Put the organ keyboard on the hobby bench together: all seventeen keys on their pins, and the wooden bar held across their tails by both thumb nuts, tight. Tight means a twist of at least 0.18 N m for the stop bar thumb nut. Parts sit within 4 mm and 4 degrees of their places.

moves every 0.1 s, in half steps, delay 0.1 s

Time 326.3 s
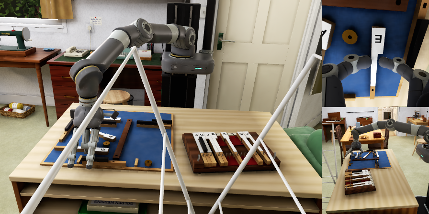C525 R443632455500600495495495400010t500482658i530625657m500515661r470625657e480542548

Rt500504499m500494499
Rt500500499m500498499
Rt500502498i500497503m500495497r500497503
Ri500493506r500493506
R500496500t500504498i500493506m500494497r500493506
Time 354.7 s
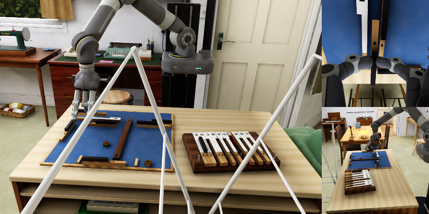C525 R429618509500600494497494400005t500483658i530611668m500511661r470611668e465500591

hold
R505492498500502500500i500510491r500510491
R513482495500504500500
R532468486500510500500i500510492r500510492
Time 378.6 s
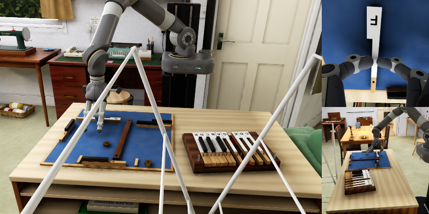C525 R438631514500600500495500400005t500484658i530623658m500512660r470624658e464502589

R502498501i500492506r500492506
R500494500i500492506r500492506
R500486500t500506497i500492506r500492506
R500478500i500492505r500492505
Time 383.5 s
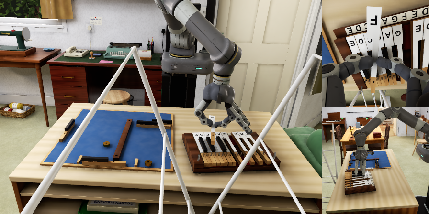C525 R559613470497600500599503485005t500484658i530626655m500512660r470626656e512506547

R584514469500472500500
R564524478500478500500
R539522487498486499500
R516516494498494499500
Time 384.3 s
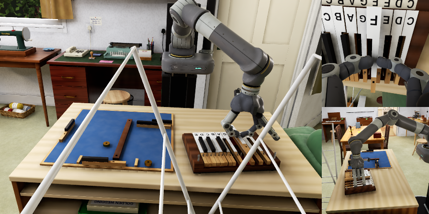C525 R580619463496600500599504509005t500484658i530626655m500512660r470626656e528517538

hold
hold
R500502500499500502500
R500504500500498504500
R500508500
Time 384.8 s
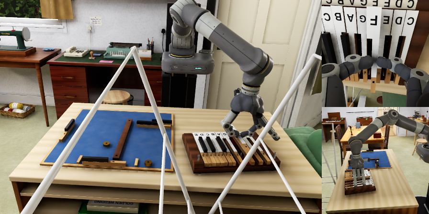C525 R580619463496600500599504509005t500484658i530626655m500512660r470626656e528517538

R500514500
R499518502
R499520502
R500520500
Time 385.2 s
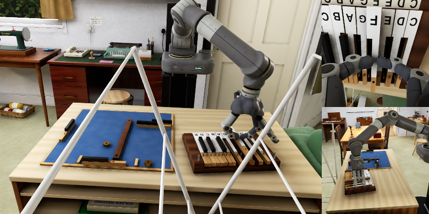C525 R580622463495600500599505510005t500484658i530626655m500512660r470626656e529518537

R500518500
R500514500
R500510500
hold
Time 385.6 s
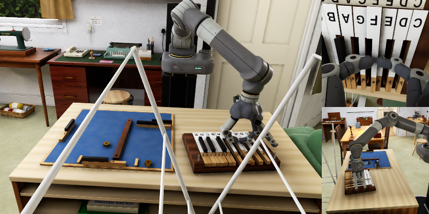C525 R580626463495600500599505510005t500484658i530626655m500512660r470626656e529520536

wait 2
Rt500504498m500493497
Rt500502499m500498499
Rt500499500m500501500
Rt500498500m500502500
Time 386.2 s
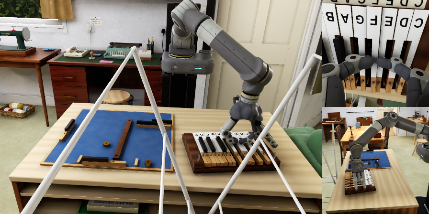C525 R580626463495600500599505510005t500484658i530626655m500512660r470626656e529520536

Rt500496500m500504500
Rm500504500
Rm500504500
hold
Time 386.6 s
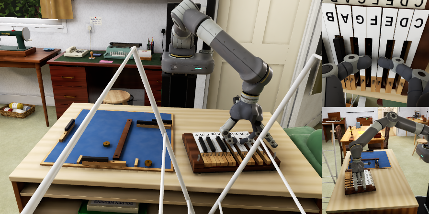C525 R580626463495600500599505510012t500481658i530626655m500515660r470626656e529520536

hold
R500494500m500502501
R499484502500502500500
R496464505500504500500i500499501m500501500e490482509
R488450508500508500500m500499500r500499501
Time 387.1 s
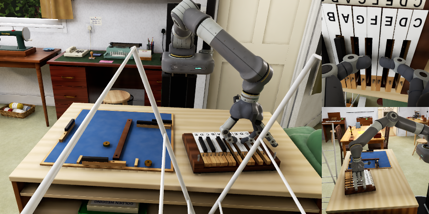C525 R580625463495600500599505510015t500480658i530626655m500518661r470626656e529519537

R468456518498520499500
R449474532498534499500i500499501
R430488543498546499500t500501500
R418496551498554499500
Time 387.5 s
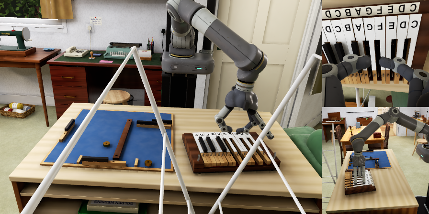C525 R573616467495600499600505494014t500480658i530625656m500517661r470625656e522511541

R412498555498558499500e436454546
R409500556498560499500e439456549
R409500556496560498500e446456553
R412500555496560498500
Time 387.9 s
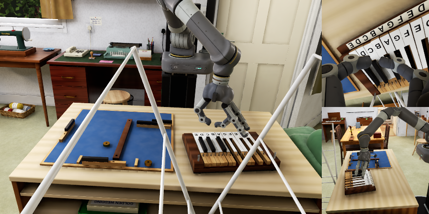C525 R554616479495600499588504452013t500481658i530625657m500517661r470625656e509500552

R412498555497560497500
R411500557499560497500
R409500556497558497500
R412500555497558497500
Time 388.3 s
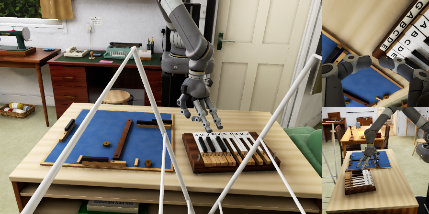C525 R535616491497600498556500417013t500481658i530625657m500517661r470625656e500490565

R412502555498560495500e470472559
R415508552498556495500
R425520545497548497500
R443530536499538497500
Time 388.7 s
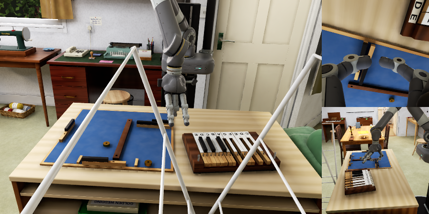C525 R515617504499600496515496401013t500481658i530625657m500517661r470625656e494483578

R466528522499524497500
R483520510500510500500
R494508504
R500500500500500500500
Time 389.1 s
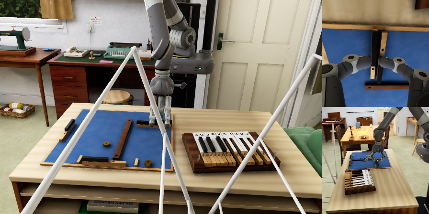C525 R506622509500600495494495400013t500481658i530625657m500517661r470625656e491483581

hold
hold
R498508499
R498518499
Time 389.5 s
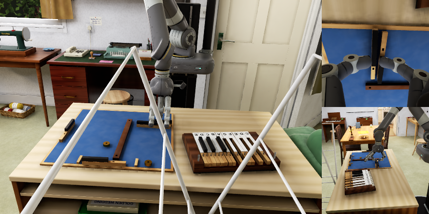C525 R506622509500600495494495400013t500481658i530625657m500517661r470625656e491483581

R498522499
R500520500
R502516501
R500512500
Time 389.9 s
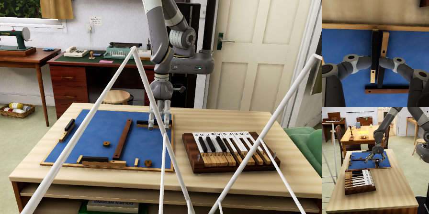C525 R506627509500600495494495400013t500481658i530625657m500517661r470625656e490485578

R500506500
R500502500
hold
hold
Rt500505500m500494500
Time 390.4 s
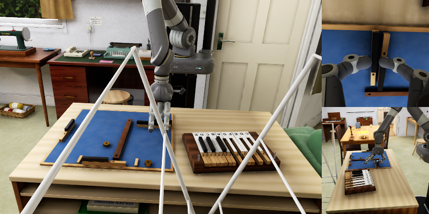C525 R506628509500600495494495400013t500481658i530625657m500517661r470625656e490486577

hold
Rm500494500
Rt500504500m500494500
Rt500500499i500499501m500497498r500499501
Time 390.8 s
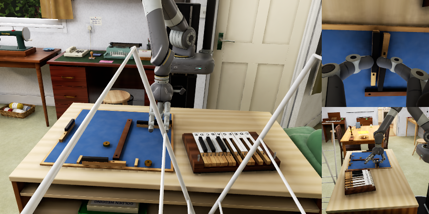C525 R506628509500600495494495400005t500484659i530625657m500512661r470625656e490486577

R500502500t500502497i500495504m500494496r500497503
Rt500504496i500493506m500491494r500492506
Rt500505497i500493506r500491508
R500498500t500506497i500492506m500491495r500492506
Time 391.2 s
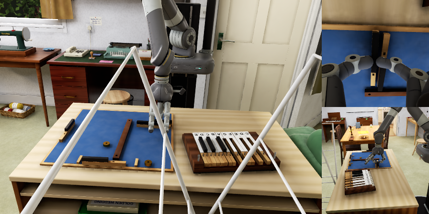C525 R506628509500600495494495400005t500484658i530620661m500511661r470619661e490486577

R500494500i500492506r500492506
R500486500i500492506r500492506
R502478501i500492505r500492505
R500470500i500492505r500492505e501488518
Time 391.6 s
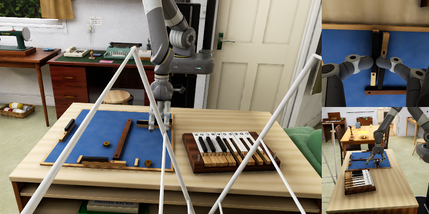C525 R506626509500600495494495400005t500484658i530611668m500511661r470610668e491485578

R500468500i500493504e500488520
R500470500i500493504r500494503
R500476500
R500484500i500495502r500496502
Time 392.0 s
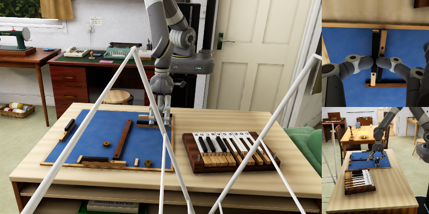C525 R506620509500600495494495400005t500484658i530602673m500511661r470602673e491482582

Rr500496502
Ri500497501r500496502
Ri500497501
hold
Ri500506497r500506497
Ri500506497
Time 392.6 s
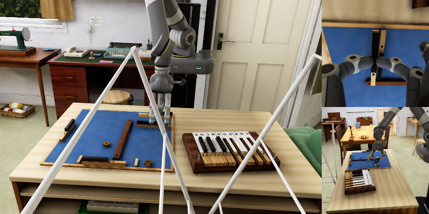C525 R506618509500600495494495400005t500484658i530596676m500511661r470597676e492482583

Ri500506497r500506497
Ri500506497r500506497
Ri500506497r500506496
Ri500506496r500506496
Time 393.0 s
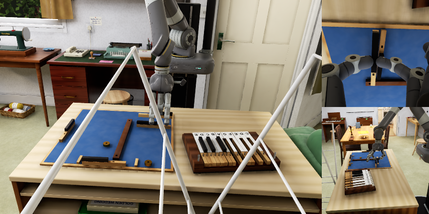C525 R506618509500600495494495400005t500484658i530603672m500511661r470604672e492482583

Ri500506496r500506496
Ri500506496r500506496
hold
hold
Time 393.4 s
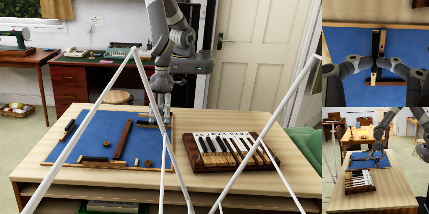C525 R506619509500600495494495400005t500484658i530610668m500511661r470611667e492482583

R503492497500498500500i500512491r500514489
R511482494500494500500i500512491
R529470484499482502500i500511491
R547462473499472502500i500506495
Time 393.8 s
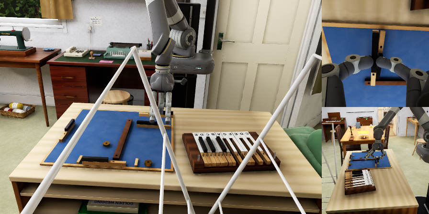C525 R507617508500600495496495400005t500484658i530621660m500511661r470623658e492481584

R565472461502460501500r500502497
R578486452502452501500
R585496448502448501500e508530447
R589500448499446502500e510534443
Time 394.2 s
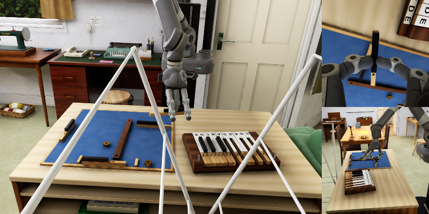C525 R521611500500600495525495403005t500484658i530627655m500511661r470623658e495482578

R589500448499448502500e517536442
R587500447500448500500
R587500447500448500500
R586500449499448502500
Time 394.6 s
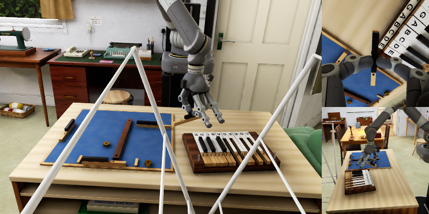C525 R540611488501600496562496422005t500484658i530627655m500511661r470622660e499491565

R588500449499446502500
R587500447500446500500
R587500447502448501500
R587500447501448503500e557552446
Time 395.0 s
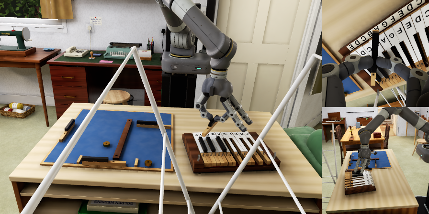C525 R560611477502600498589497454005t500484658i530627655m500511661r470622660e508500552

R586500449499448502500
R581504451500450500500
R569514458500458500500
R556524468500468500500
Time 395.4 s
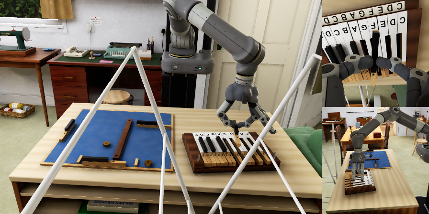C525 R579611465501600500600499492005t500484658i530627655m500511661r470622660e523512541

R533522480498480499500
R513514490497490501500
R503506497
hold
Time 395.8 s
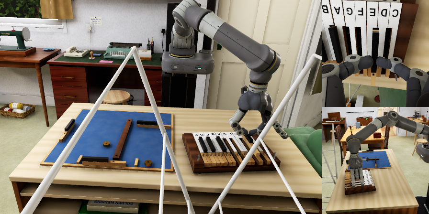C525 R587616460500600501600500510005t500484658i530627655m500511661r470622660e531519537

hold
hold
hold
hold
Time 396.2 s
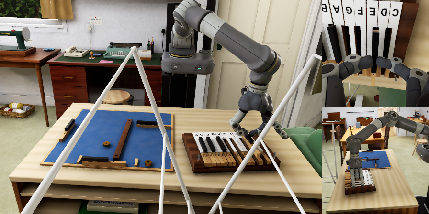C525 R587616460500600500600500510005t500484658i530627655m500511661r470622660e531519537

R500502500
R500504500501500498500
R500510500
R500516500
R500520500
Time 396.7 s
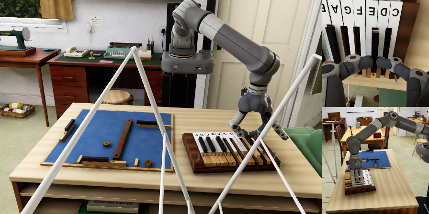C525 R587617460501600500600499510005t500484658i530627655m500511661r470622660e531520536

R500522500
R500520500
R500518500
R500514500
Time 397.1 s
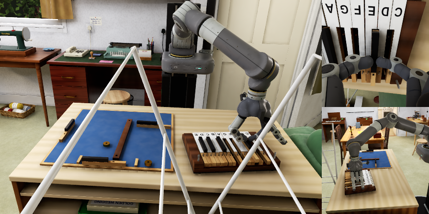C525 R587622460501600500600499510005t500484658i530627655m500511661r470622660e531522535

R500512500
hold
hold
hold
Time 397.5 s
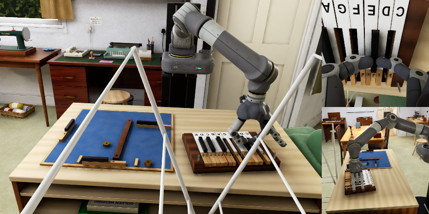C525 R587624460501600500600499510005t500484658i530627655m500511661r470622660e531523535

Rt500503499m500495498r500503497
Rt500499500m500499500r500501500
Rt500498500m500502500
Rt500497500m500503500r500501499
Rt500496500m500505500r500499501
Rt500498500m500505500r500501499
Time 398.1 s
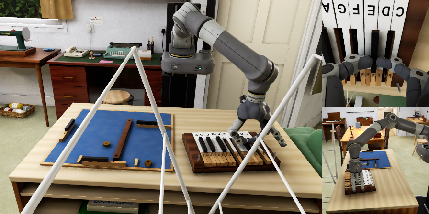C525 R587624460501600500600499510007t500482658i530627655m500513661r470622660e531523535

Ri500499501r500502498
Rt500501500
R497496501
R497488501i500499501r500501499
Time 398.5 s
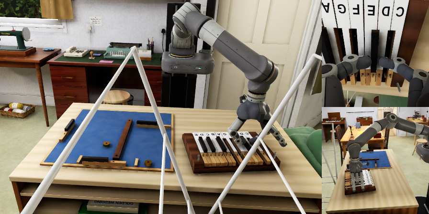C525 R587624460501600500600499510014t500480658i530626656m500517661r470623658e531523535

R487474501499504502500m500499499r500501499e489490504
R468462499499512502500
R443464496499522502500
R419480495498530504500
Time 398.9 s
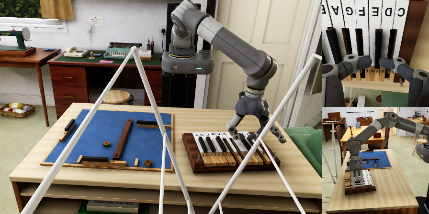C525 R584619460500600500600500506013t500481658i530625657m500517660r470624657e528520536

R405494493497534503500
R397500491497538503500
R394498492497538503500e448484518
R397500491495538502500e449488517
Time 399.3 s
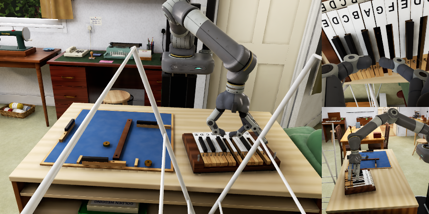C525 R564616458498600497598502479013t500481658i530625657m500517660r470625657e518514540

R396500489495538502500e455490517
R396500489494538504500e460492515
R396500487494538504500
R395500484495538502500
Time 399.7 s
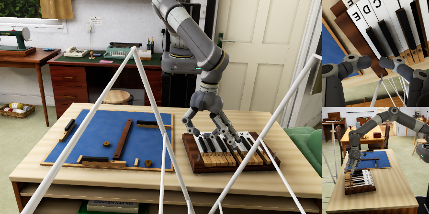C525 R540616456495600494587502451013t500481658i530625657m500517660r470625657e508512545

R396500482495538502500
R394500481493538501500
R395500480493538501500e470510509
R394498477493538501500e472516505
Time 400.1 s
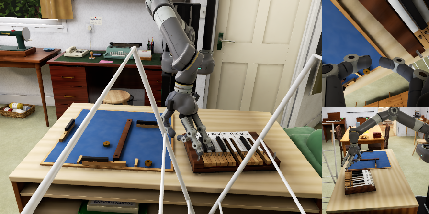C525 R517617452492599492569500428013t500481658i530625657m500517660r470625657e501512547

R395500475493538501500e472520503
R395500475490538502500e474522499
R396500473490538502500
R397500472491538500500
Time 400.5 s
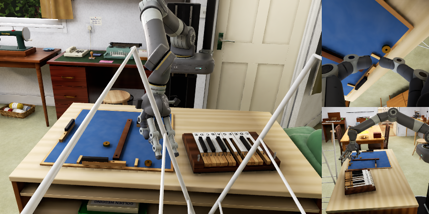C525 R493616447488599489545496411013t500481658i530625657m500517660r470625657e494516548

R397502470491536500500
R395504471489536500500
R405512473491534500500
R421524476493528501500
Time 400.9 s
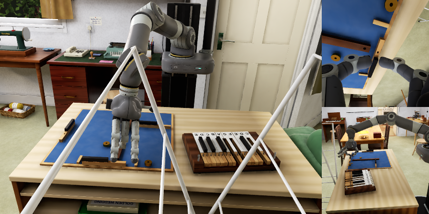C525 R469617440485598487517489402013t500481658i530625657m500517660r470625657e491526545

R447530481493520501500
R469522491495510502500
R486510496497504503500
R496504498
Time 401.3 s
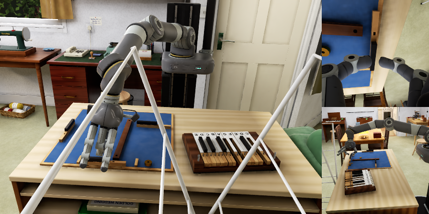C525 R456622437483597485501485401013t500481658i530625657m500517660r470625657e491537541

hold
hold
hold
hold
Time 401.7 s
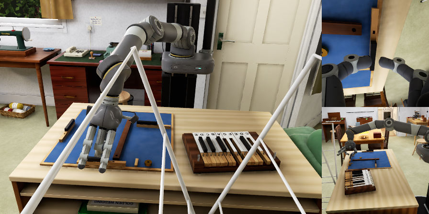C525 R456623436482597485500484401013t500481658i530625657m500517660r470625657e491538541

R500508500
R500516500501500498500
R501522498
R501520498
